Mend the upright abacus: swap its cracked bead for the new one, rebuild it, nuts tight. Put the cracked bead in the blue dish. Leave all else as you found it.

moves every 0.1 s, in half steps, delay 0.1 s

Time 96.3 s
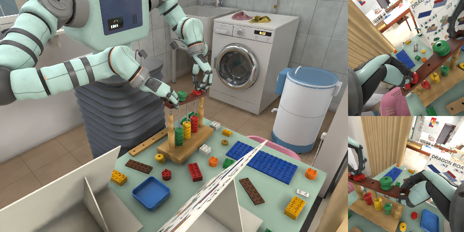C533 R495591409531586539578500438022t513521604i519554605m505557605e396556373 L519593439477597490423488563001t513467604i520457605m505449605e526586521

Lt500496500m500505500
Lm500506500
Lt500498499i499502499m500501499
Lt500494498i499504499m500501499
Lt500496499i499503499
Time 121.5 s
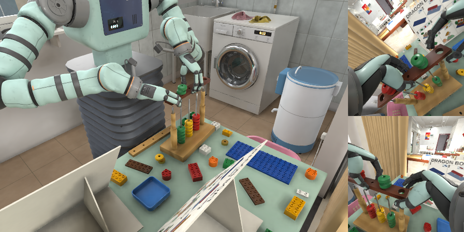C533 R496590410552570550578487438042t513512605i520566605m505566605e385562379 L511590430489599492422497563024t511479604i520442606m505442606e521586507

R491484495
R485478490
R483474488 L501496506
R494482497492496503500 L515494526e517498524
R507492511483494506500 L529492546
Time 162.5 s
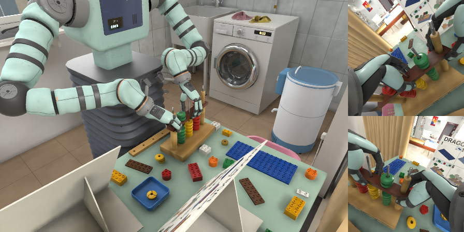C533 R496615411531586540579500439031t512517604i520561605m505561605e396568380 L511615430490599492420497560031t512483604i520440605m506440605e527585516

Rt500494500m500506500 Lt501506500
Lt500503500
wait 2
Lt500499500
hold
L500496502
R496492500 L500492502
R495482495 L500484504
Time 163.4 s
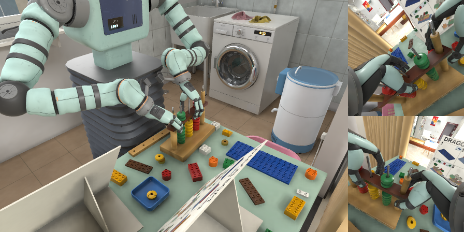C533 R496615411531586540579500439044t512511604i520567605m505568605e396567380 L511615430490599492420497560044t513489604i520433605m506432605e527585516

R490466487 L501464506
R484456482e489456476 L503444506
R484466482496498502500 L505428507e504492486
R486484482491498505500 L509422509e504490482
R488508480483496510500 L514432516
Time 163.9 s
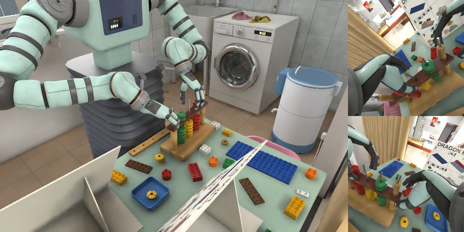C533 R493608407530588538580499439044t512511604i520567605m505568605e393559375 L512601432490599492420497560044t513489604i520433605m506432605e527584513

R488528480476492515500 L523446523502500498500
R486540482472492519500 L536452539502502496500
R484544486470492518500 L548452552505502495500
R483544494470492518500 L555452559505502495500e534484536
R483544504470492518500 L559452564505504495500e545472544
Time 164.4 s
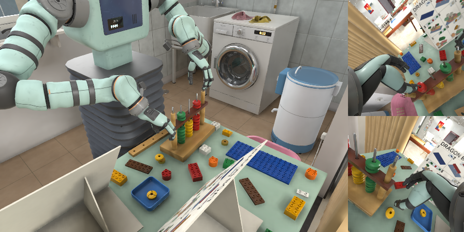C533 R489617401515597519583498445044t512511604i520567605m505568605e396560375 L520588440492599493421498561044t513489604i520433605m506432605e529583517

R485542510470492518500 L559450564505504493500e562448554
R484540514472492517500 L559450562505502493500e565436558
R486532514478494513500 L559450562507502495500e561428566
R491522511485496510500 L555452559506502497500e546436566
R495510507491498505500 L545458548504502497500
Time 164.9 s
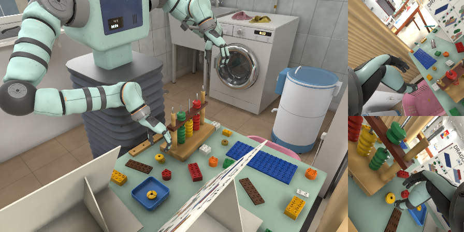C533 R484629402498600493588498452044t512511604i520567605m505568605e402568380 L539574458498600498423500564044t513489604i520433605m506432605e547565536

L532472534502502496500
L516484518
L503494506502500498500
hold
hold
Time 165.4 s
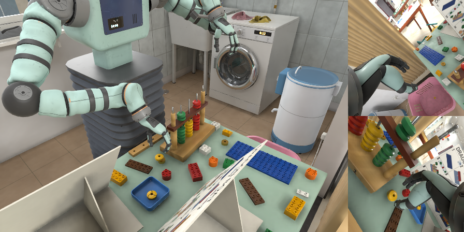C533 R484630403497599490588498453044t512511604i520567605m505568605e402569380 L545569465500600500424500565044t513489604i520433605m506432605e549562541

hold
L498496502
hold
R498496500
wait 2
R498514500t500502500
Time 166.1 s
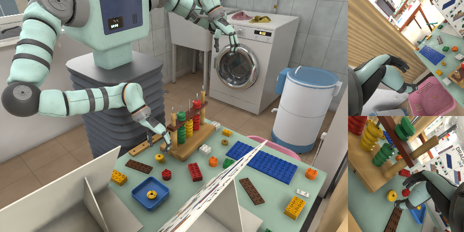C533 R483630402497599490588498453044t512511604i520567605m505568605e402569380 L545569465500600500424500565044t513489604i520433605m506432605e549562541

R498532498498500502500t500501500i500499500m500499500
R498536498
R500534500
R500530502
R498520502e506506503
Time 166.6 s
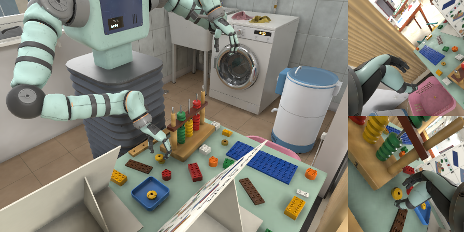C533 R484638402496599489588499453042t512512604i520567605m505567605e403572382 L545569465500600500424500565044t513489604i520433605m506432605e549562541

R498508500
R498500500
hold
hold
Rt500503500i500497500m500497500
R500498502t500505500i500495500m500495500
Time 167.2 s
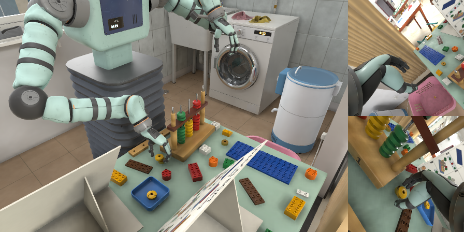C533 R483641402496599489588498453041t513512604i520566605m505566605e403573383 L545569465500600500424500565044t513489604i520433605m506432605e549562541

Ri500495500m500495500
Rt500504500i500495500m500495500
Rt500504500i500495500m500495500
Rt500504500i500495500m500495500
Rt500504500i500495500m500495500
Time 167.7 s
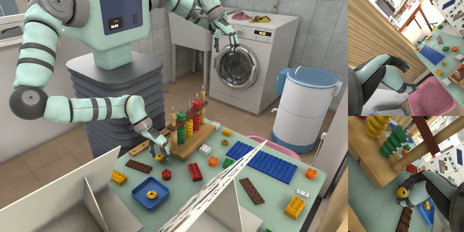C533 R484642402496599489588498453028t513518604i520559605m505559605e403573383 L545569465500600500424500565044t513489604i520433605m506432605e549562541

Rt500499500i500499500m500495500
Rt500503499i500498499m500499499
Rt501508499i500496499m500498499
Rt501514497i499494498m500497498
Rm500495498
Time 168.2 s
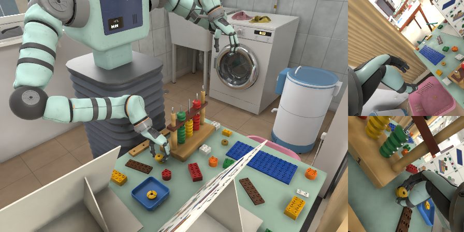C533 R484642402496599489588498453025t513519604i520557605m505557605e403573383 L545569465500600500424500565044t513489604i520433605m506432605e549562541

Rt501513497i499493499m500494498
Rt501512497
hold
Ri499493498
hold
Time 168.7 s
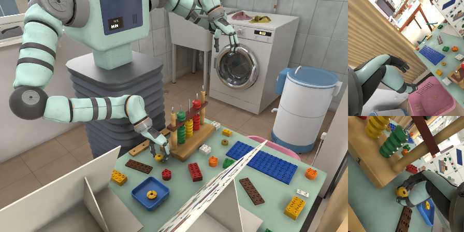C533 R484641402496599489588498453024t513520604i520556606m505557605e403573383 L545569465500600500424500565044t513489604i520433605m506432605e549562541

hold
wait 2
R500496502
R500484502
R500468500
R498458500
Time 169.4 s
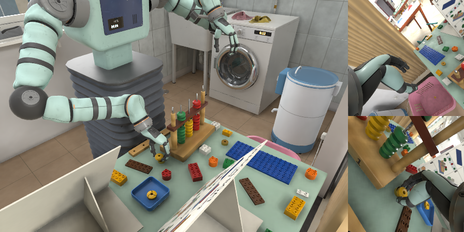C533 R484639402496599489588498453024t513520604i520556605m505557605e403572382 L545569465500600500424500565044t513489604i520433605m506432605e549562541

R498456502
R500472502
R498490500
hold
hold
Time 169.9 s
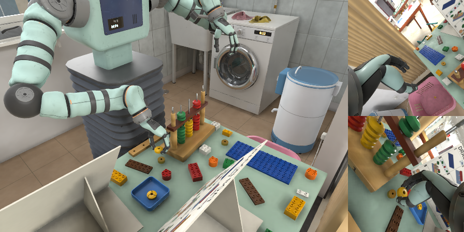C533 R484633402496599489588498453024t513520604i520556605m505557605e402570381 L545569465500600500424500565044t513489604i520433605m506432605e549562541

R500470502e505486491
R504440500e508474483
R518424498e519470480
R533414496500498500500
R541408497500496500500
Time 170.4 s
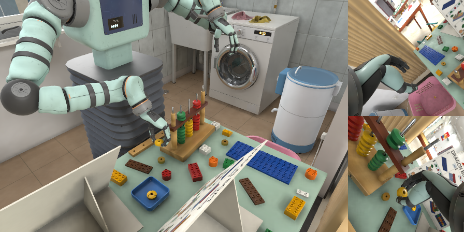C533 R486622402496599489588498453024t513520604i520556605m505557605e404565378 L545569465500600500424500565044t513489604i520433605m506432605e549562541

R543406495500494500500
R545404495
R543406497500496500500e551452482
R539420507500494500500e550456488
R536438518e549472496
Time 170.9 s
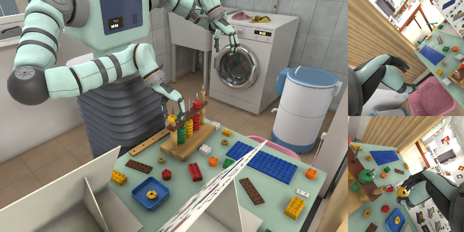C533 R499594400497599489590498457024t513520604i520556605m505557605e419552372 L545569465500600500424500565044t513489604i520433605m506432605e549562541

R531464544500496500500
R526486568500496500500
R524500586500496500500
R525508594502496498500
R522510587502496498500
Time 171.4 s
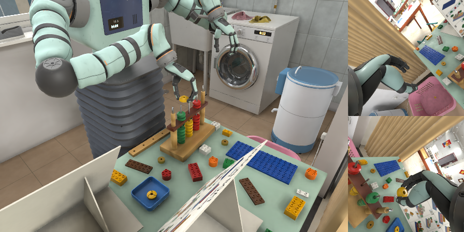C533 R507589417497599489592498461024t513520604i520556605m505557605e437555379 L545569465500600500424500565044t513489604i520433605m506432605e549562541

R517512573500496500500
R509518545
R501522522
R499514508
hold
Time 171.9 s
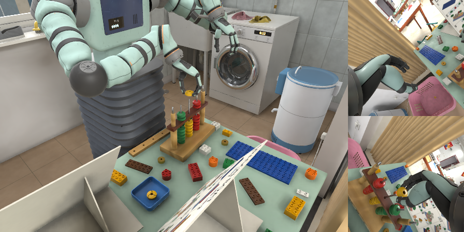C533 R511594431497599489593499462024t513520604i520556605m505557605e445559385 L545569465500600500424500565044t513489604i520433605m506432605e549562541

hold
hold
R498502500
R496506498
R496508498
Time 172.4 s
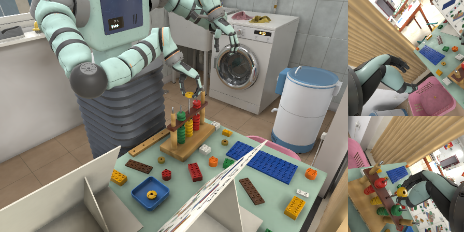C533 R511595431497599490593499462024t513520604i520556605m505557605e444560386 L545569465500600500424500565044t513489604i520433605m506432605e549562541

R498510500
R498512500
R498510500
R498504502
R498500502
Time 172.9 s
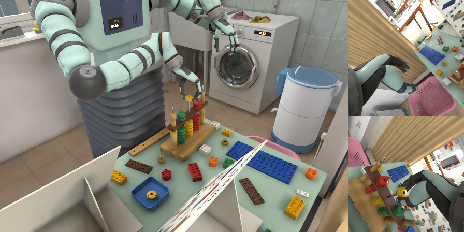C533 R511599431497599490593498462024t513520604i520556605m505557605e443561386 L545569465500600500424500565044t513489604i520433605m506432605e549562541

hold
hold
R498512500
R498528500
R498534500
R498534500
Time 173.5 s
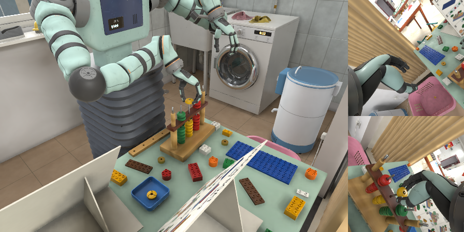C533 R511603431497599490593499462024t513520604i520556605m505556605e442564387 L545569465500600500424500565044t513489604i520433605m506432605e549562541

R498532502
R498528500
R496520500
R496514500
R498506500e502496498
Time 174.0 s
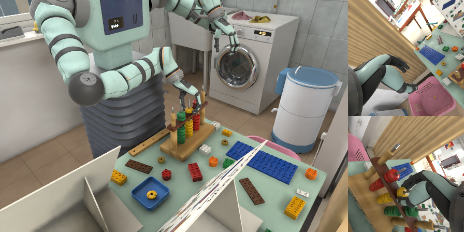C533 R511611431497599490593499462024t513520604i520556605m505556605e440567388 L545569465500600500424500565044t513489604i520433605m506432605e549562541

hold
hold
Rt500509498i499496499m500496499
Rt500503500i500498500m500498500
Rt500499500i500501500m500501500
Rt500499500i500501500m500501500
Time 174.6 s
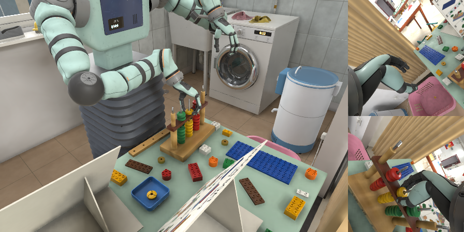C533 R511612431497599490593498462025t513519605i520557606m505557605e440566388 L545569465500600500424500565044t513489604i520433605m506432605e549562541

Rt500498500i500502500m500502500
Rt500498500i500503500m500503500
Rt500495500i500507500m500507500
Rt500494500i500508500m500508500
Rt500496500
hold
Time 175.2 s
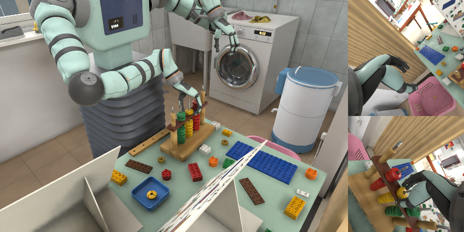C533 R511612430497599490593498462039t512513605i520565606m506565605e440566388 L545569465500600500424500565044t513489604i520433605m506432605e549562541

hold
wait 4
R498492502
R498482502
R498460500
R498440500
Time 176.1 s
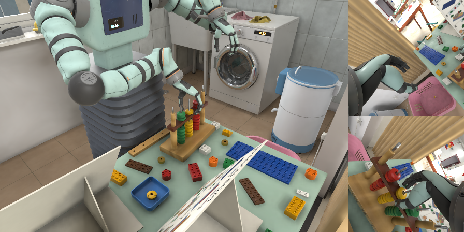C533 R511609431498599490593498462042t512512605i520566605m506567605e441565387 L545569465500600500424500565044t513489604i520433605m506432605e549562541

R498424500
R496418500e520462486
R491432493500502500500
R484448480500504500500
R469456460502510498500
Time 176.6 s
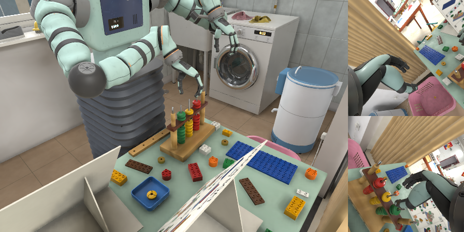C533 R510591429498599490592498462042t512512605i520566605m506567605e443557383 L545569465500600500424500565044t513489604i520433605m506432605e549562541

R455460440504514498500
R448460431506516499500
R444460427506518499500
R443460425504518498500
R445458425504518498500
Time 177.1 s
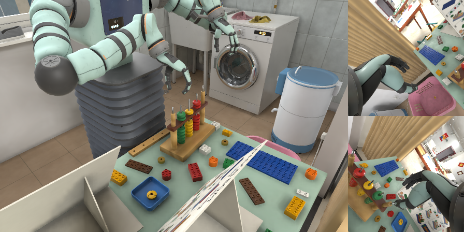C533 R499581414499600495587498450042t512512605i520566605m506567605e429550374 L545569465500600500424500565044t513489604i520433605m506432605e549562541

R444458427504520498500
R446460429504518498500
R455466442504514500500
R467474460502510500500
R484484480500506500500
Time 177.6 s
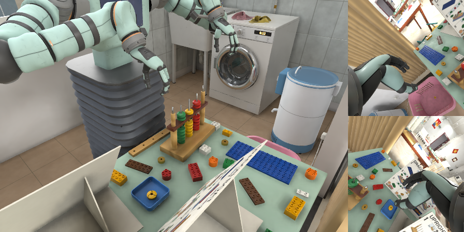C533 R484570394500600500577500437042t512512605i520566605m506567605e403536367 L545569465500600500424500565044t513489604i520433605m506432605e549562541

R495494495
R500498500
hold
R501498506
R517498522
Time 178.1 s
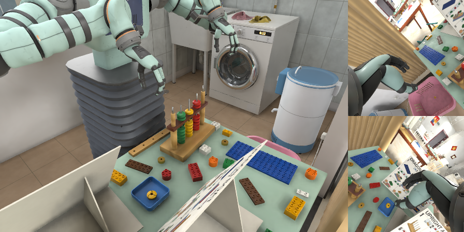C533 R483569392500600500576500435042t512512605i520566605m506567605e403536367 L545569464500600500424500565044t513489604i520433605m506432605e549562541

R539496543
R559496560e600514510
R572498573502500500500e616510520
R575496578e619500529
R569496575e609496535
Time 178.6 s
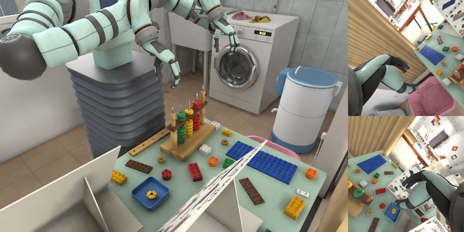C533 R498569406499600500576501435042t512512605i520566605m506567605e431537371 L545569464500600500424500565044t513489604i520433605m506432605e549562541

R555496563e584496534
R539496545e559498529
R519496524e530502516
hold
hold
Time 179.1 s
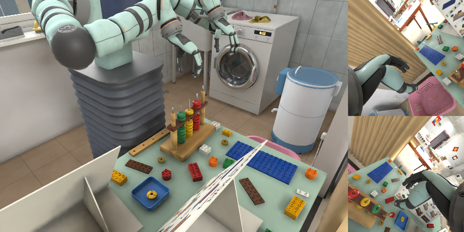C533 R510569419500600500576500435042t512512605i520566605m506567605e445536377 L545569465500600500424500565044t513489604i520433605m506432605e549562541

hold
hold
hold
B500502500
B498510499
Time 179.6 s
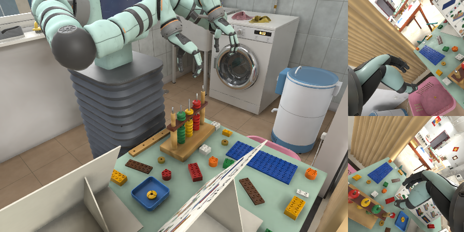C533 R510569419500600500576500435042t512512605i520566605m506567605e445536377 L545569465500600500424500565044t513489604i520433605m506432605e549562541

B496520499
R503496510 B494530498
B493540498
B492548497
B490554497
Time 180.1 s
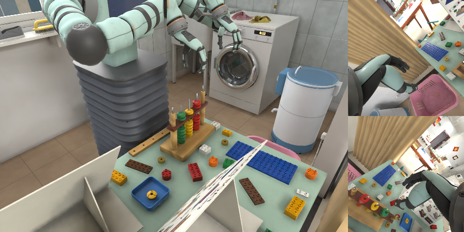C533 R517569432500600501576500435042t512512605i520566605m506567605e454536393 L552569478500600500424500565044t513489604i520433605m506432605e559562557

B489559496
B489562496
B488564496
B488564496
B489561497
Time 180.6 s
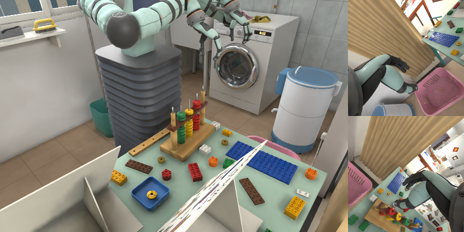C533 R532569458500600501575500434042t512512605i520566605m506567605e466536417 L568569503500600500425500566044t513489604i520433605m506432605e573562579

B490557497
B491552497
B492544497
B493535498
B495526499
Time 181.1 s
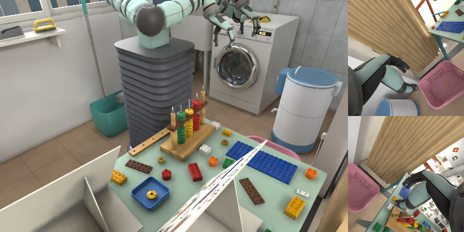C533 R547569484500600500574500433042t512512605i520566605m506567605e480536443 L584569529500600500426500567044t513489604i520433605m506432605e590562604

B497516499
B499507499
hold
hold
hold
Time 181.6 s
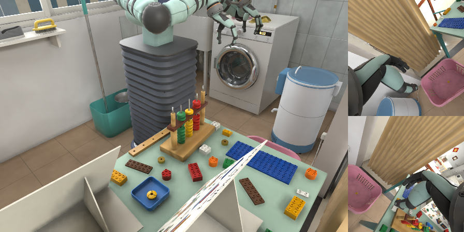C533 R551569490500600500574500432042t512512605i520566605m506567605e484536450 L588569535500600500426500568044t513489604i520433605m506432605e595562610

hold
hold
hold
hold
hold
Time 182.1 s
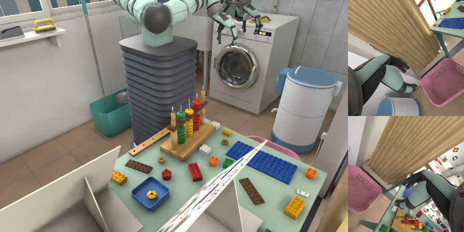C533 R551569490500600500574500432042t512512605i520566605m506567605e484536450 L588569535500600500426500567044t513489604i520433605m506432605e594562611

hold
hold
hold
hold
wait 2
L498500500
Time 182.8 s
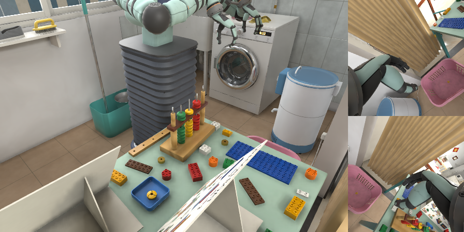C533 R551569490500600500574500432042t512512605i520566605m506567605e484536450 L588569535500600500426500567044t513489604i520433605m506432605e594562611

R498496502e502502498 L498504502e500508498
Re504502497 L498508502e502512498
Re507502495 L498512500e504514497
R498494500e507502495 L498514500e504518497
Re509502493 L498518500e506522497
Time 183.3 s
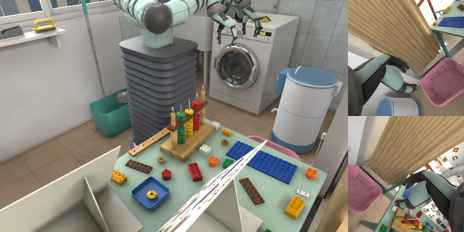C533 R551569490500600500574500432042t512512605i520566605m506567605e485536450 L588572535500600500426500567044t513489604i520433605m506432605e595564611

Re509500493 L498522500e509524495
Re511502493 L498526502e509528495
R498494502e511502493 L498530502e509530495
Re513502492 L498532500e511532495
Re511500491 L498534500e513534494
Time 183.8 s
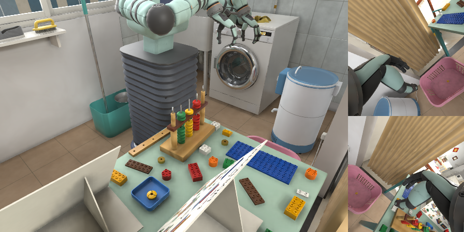C533 R551569490500600500574500432042t512512605i520566605m506567605e488536448 L588581534500600500426500567044t513489604i520433605m506432605e597571610

Re511500491 L498536502e515536494
Re513502492 L498536502e517536494
Re511502493 L498538500502500502500e517536492
Re511502493 L498546498e511544491
R496494502e509502495 L500558496504500502500e505556495
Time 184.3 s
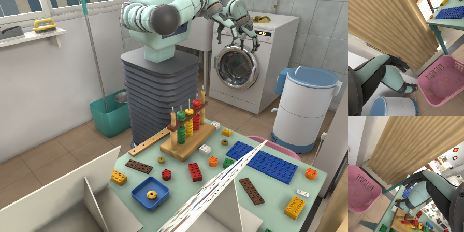C533 R551569490500600500574500432042t512512605i520566605m506567605e492536445 L588594534499600501426499567044t513489604i520433605m506432605e602584609

Re509504495 L502566496505500505500e501564494
Re509506495 L502568496505500505500e500566496
Re509506495 L502570496505500505500e500566496
Re506506497 L502564496503500506500e503562494
Re506508497 L502562496503500506500e507560493
